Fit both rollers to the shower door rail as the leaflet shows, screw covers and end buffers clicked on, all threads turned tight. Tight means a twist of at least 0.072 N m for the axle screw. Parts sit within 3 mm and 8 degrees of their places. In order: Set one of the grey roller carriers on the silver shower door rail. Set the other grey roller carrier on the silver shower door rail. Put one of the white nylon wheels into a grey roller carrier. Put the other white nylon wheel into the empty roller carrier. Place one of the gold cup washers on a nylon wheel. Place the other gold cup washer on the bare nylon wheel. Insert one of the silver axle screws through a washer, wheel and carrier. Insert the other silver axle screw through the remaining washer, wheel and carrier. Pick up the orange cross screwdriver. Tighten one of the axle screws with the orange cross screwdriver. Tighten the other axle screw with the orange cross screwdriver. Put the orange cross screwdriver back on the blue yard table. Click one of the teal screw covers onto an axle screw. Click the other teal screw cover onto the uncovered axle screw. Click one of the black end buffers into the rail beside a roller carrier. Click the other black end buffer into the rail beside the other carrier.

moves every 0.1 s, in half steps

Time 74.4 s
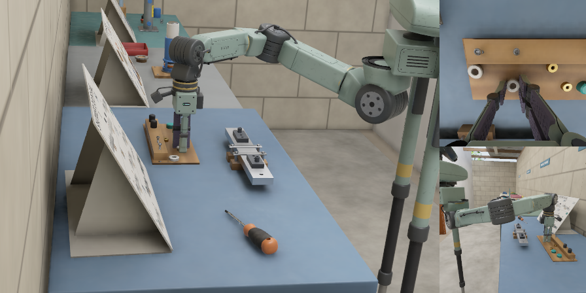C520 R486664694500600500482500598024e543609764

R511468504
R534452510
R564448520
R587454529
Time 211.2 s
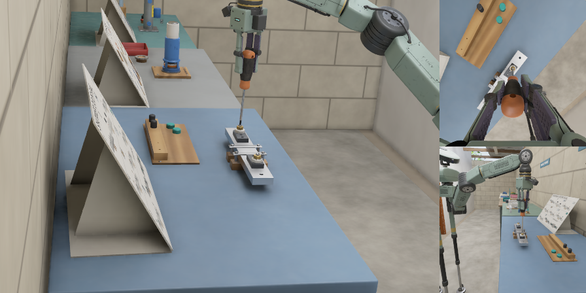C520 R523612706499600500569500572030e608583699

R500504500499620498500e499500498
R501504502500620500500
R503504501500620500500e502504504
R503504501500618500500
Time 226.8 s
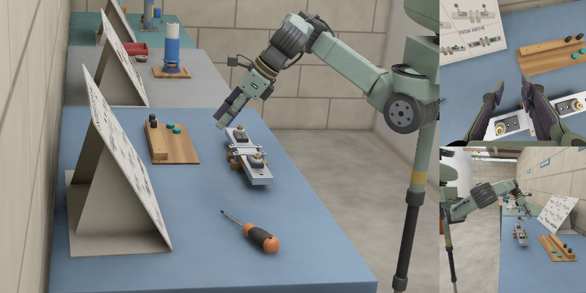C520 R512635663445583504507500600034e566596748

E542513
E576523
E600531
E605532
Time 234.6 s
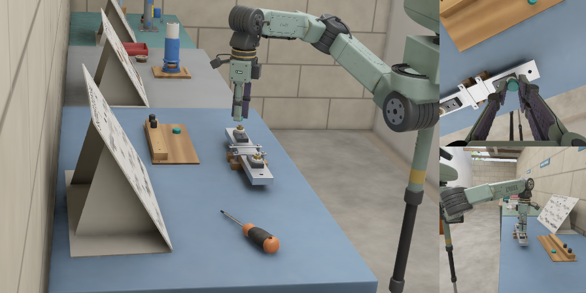C520 R522644707500600500523500597022e585601769

R512512492
hold
hold
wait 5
R500502500
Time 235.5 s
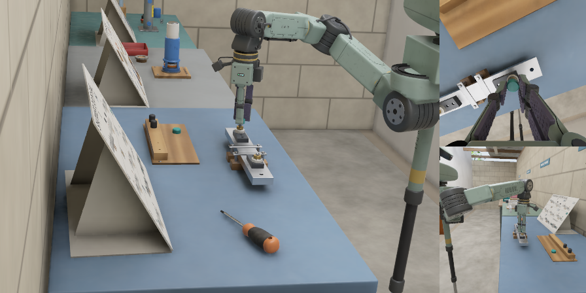C520 R524646706500600500523500597022e585601770

R500504500
R500508502
R500508502
R500508500
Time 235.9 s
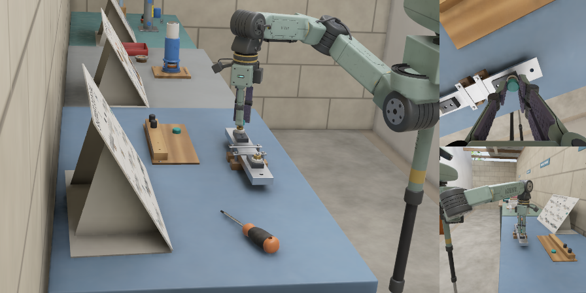C520 R524647706500600500523500597022e585602770

R500508500
R498508500
hold
hold
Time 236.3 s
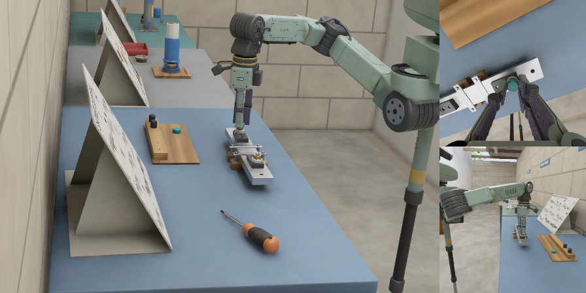C520 R524649706500600500523500597022e585603770

hold
R500500500
R500502500
R500506500
R500510500
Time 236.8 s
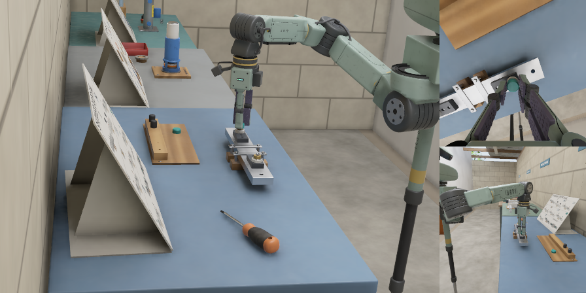C520 R524649706500600500523500597022e585603770

R500510500
R500512500
R500514500
R500510500
R500506500
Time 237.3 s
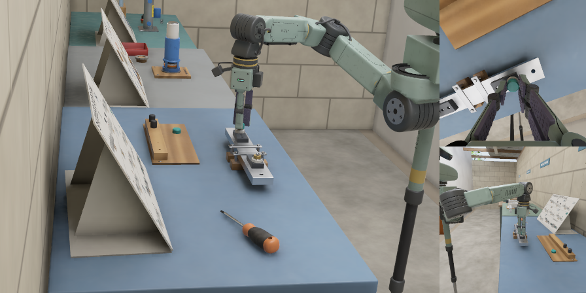C520 R524649706500600500523500597022e585603770

R500502500
R500500500
R500498500
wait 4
R500498500500502500510
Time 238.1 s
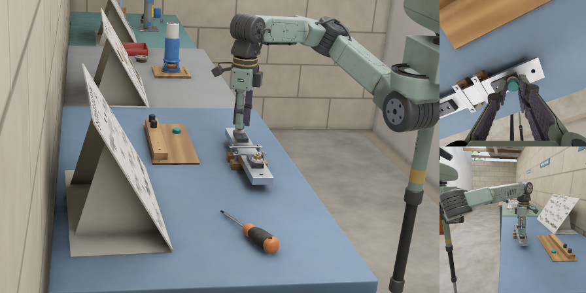C520 R524649706500600500523500597022e585603770

hold
R500498500500500500500
hold
R498492502
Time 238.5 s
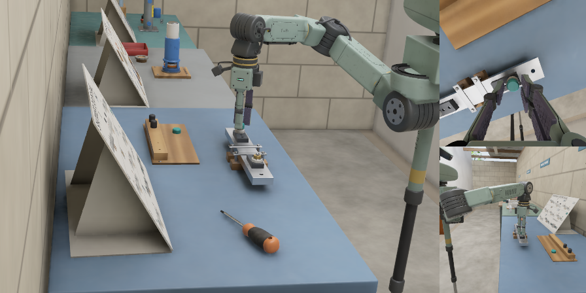C520 R524649706500600500524500597032e585603770

R498480502
R486476508503500509500
R466486521505498519500
R443506537507496532500
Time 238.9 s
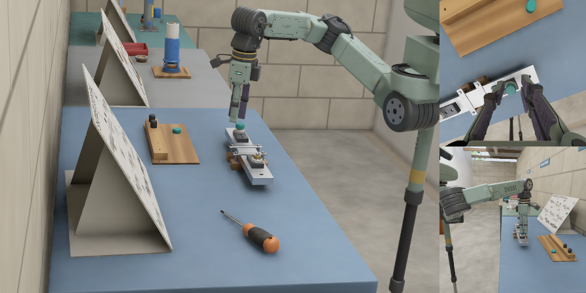C520 R519645709491600502523500597032e586601770

R418524551509496544500
R409534558510496550503
R411538556512496551503
R423534550510498546500
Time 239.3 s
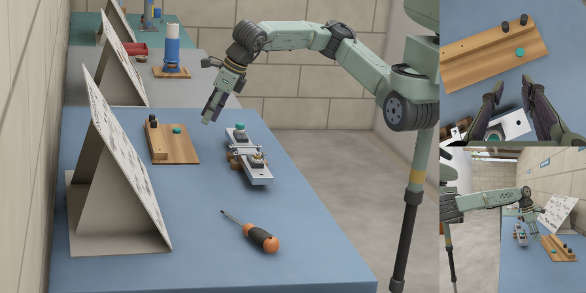C520 R501652720459591508520500598035e591606775

R436530540507498540500
R452522530505498529500
R466518523505498521500
R480510513504498513500
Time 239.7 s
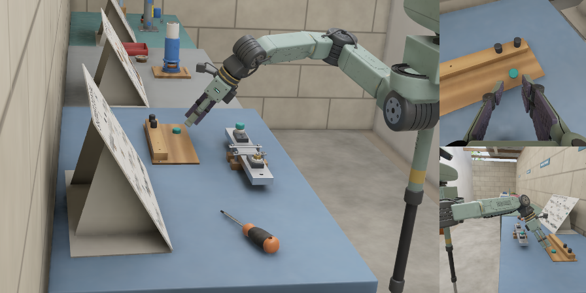C520 R492656726443581511519500598035e594612779

hold
hold
hold
hold
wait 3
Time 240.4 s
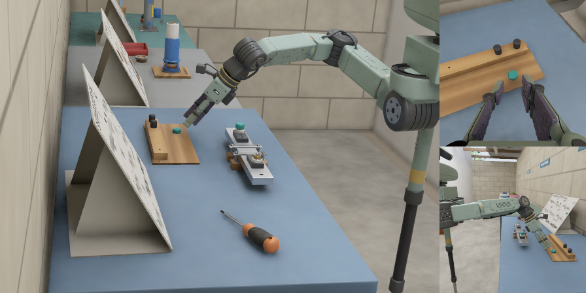C520 R491657726441580511518500598035e595613779

R494502501498500489500
R485504504494500475500
R477506504492502462500
R475506506492500454500
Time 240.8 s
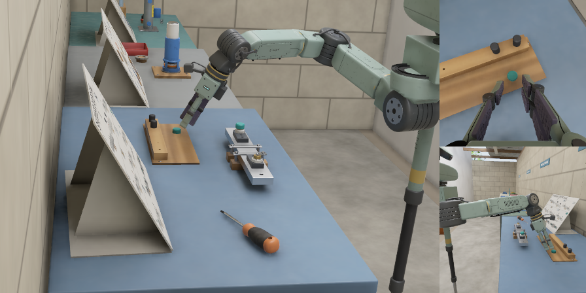C520 R487658727458591508519500598035e588611775

R475506504492500454500
R479506503493500460500
R484506501495500469500
R488504502496500475500
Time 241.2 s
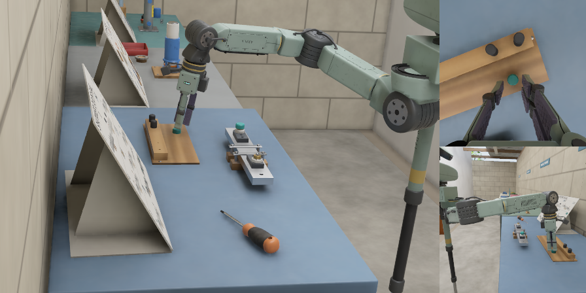C520 R483659727485599503518500598035e575611765

R489506502497500479500
R489508502497500481500
R489510502496500485500
R492512501498500488500
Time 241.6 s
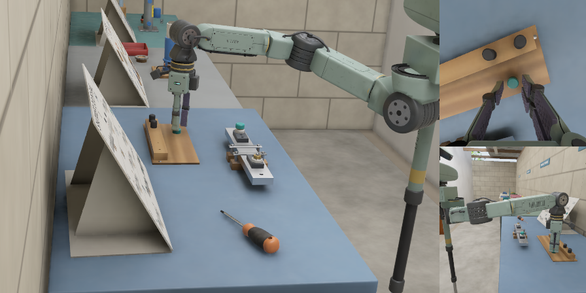C520 R481661728498600500518501598035e567612758

R496516501
R500518500
R502512500
R500506500
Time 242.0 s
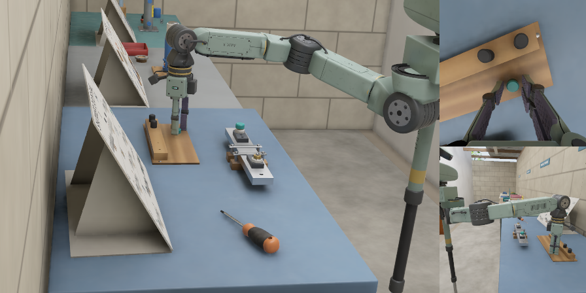C520 R481664728500600500518500598035e566614757

hold
hold
hold
R500498500500500500465
hold
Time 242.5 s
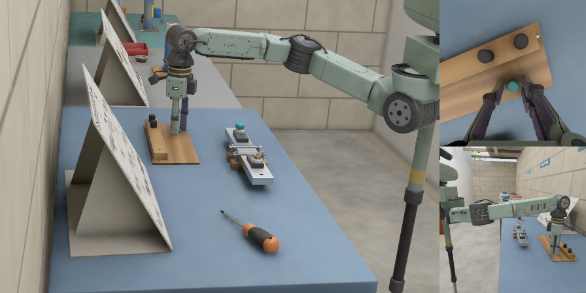C520 R481664728500600500518500598034e566614757

hold
hold
hold
hold
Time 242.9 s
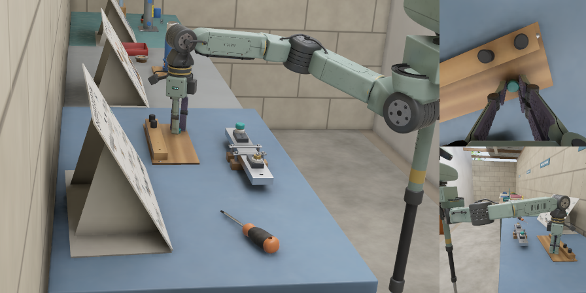C520 R481664728500600500518500598022e566614757

hold
hold
R503490496
R508472489
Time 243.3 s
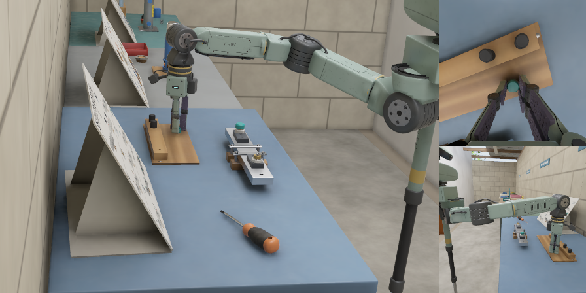C520 R481663728500600500518500598022e566613757

R524460468
R543458438
R559462417
R567466404e508482501
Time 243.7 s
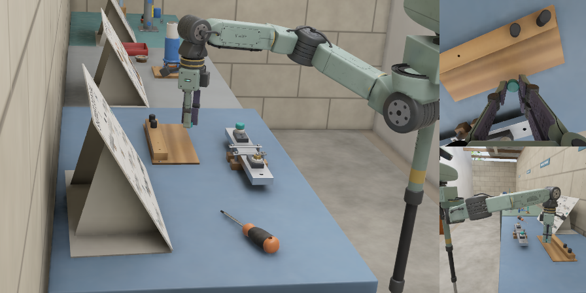C520 R489654716499600501518500598022e568608758

R572472397
R575476395
R575480395
R573480395
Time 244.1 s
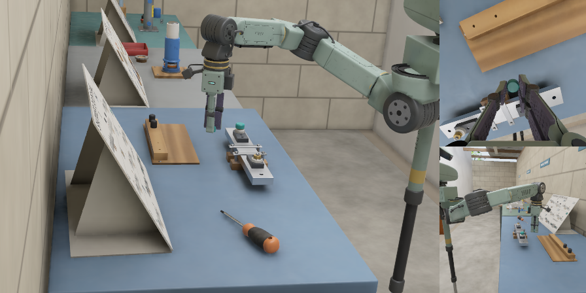C520 R507649692499600501518499598022e569604757

R573482395
R573484395
R567486404
R559488417
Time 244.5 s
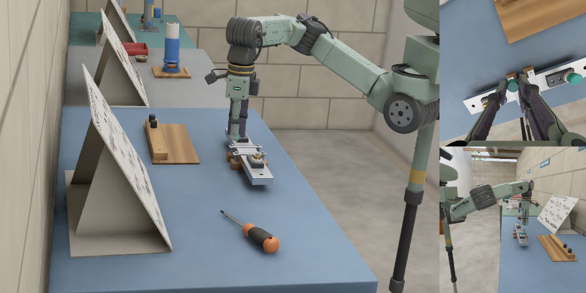C520 R521645671499600501518499598022e566598750

R551492429
R540496444
R535498449
R530500454
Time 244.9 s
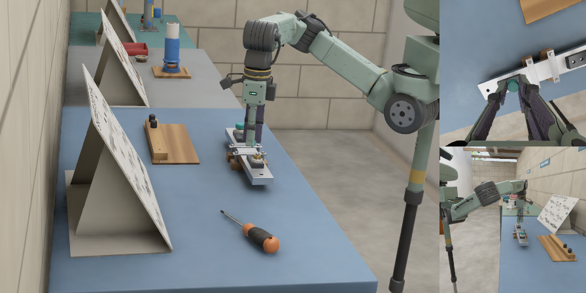C520 R530644659500600500518500598022e563595743

R525506462e485506479
R518512475e484520489
R510512488e487520496
R503506494
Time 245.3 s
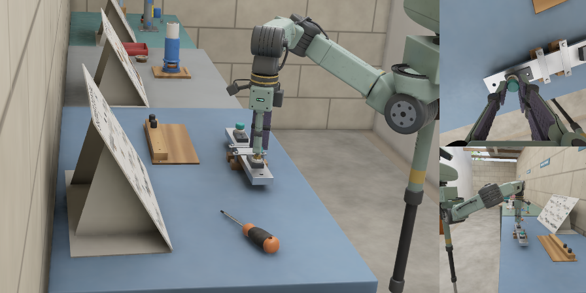C520 R533646654500600500518500598022e560597740

hold
R500500500
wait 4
R500502500
R500504500
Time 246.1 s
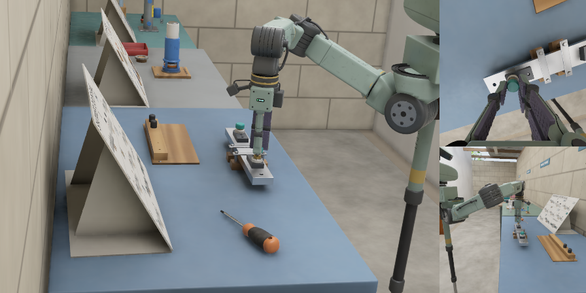C520 R533647654500600500518500598022e560597740

R502506500
R502506500
R500508500
R498508500
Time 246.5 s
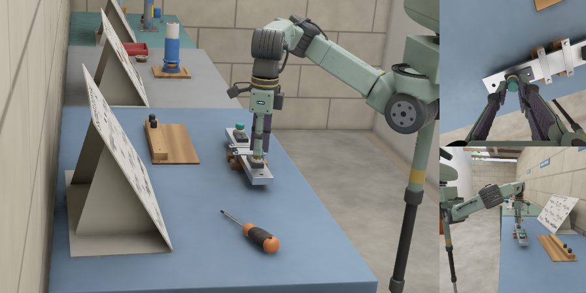C520 R533648654500600500518500598022e560598740

R500508500
hold
R500500500
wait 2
R500502500
R500506500
R500508500
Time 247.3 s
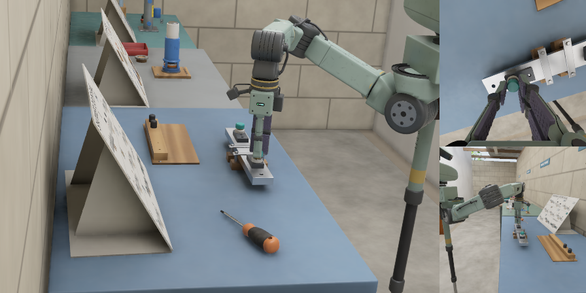C520 R533649654500600500518500598022e560598740

R500512500
R500516500
R500516502
hold
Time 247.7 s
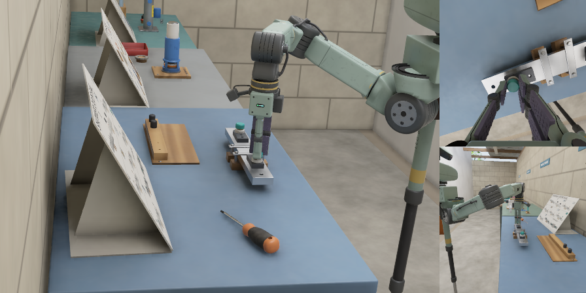C520 R533650654499600500518500598022e560599740

R500510500
R500506500
R500502500
R500500500
hold
hold
hold
hold
hold
R500498500
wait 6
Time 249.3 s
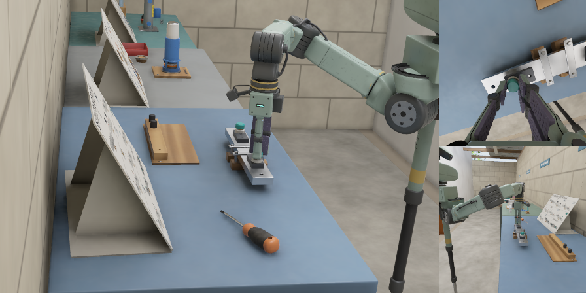C520 R533650654500600500518500598022e560598740

R500498500500500500510
hold
hold
hold
